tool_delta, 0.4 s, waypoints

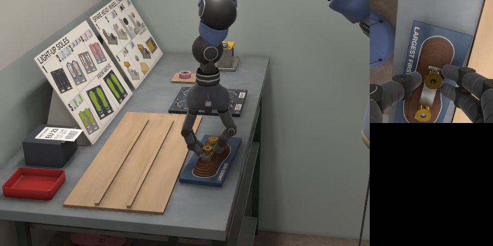R 44 712 1449, 0 100 0, -100 0 9, 28, tips 0 -26 177, 15 25 178, -15 25 178. Camera 789, -1 41 91, 100 3 0

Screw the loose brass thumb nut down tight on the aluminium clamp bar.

R500499500500500509490t500505500i500496500m500495500
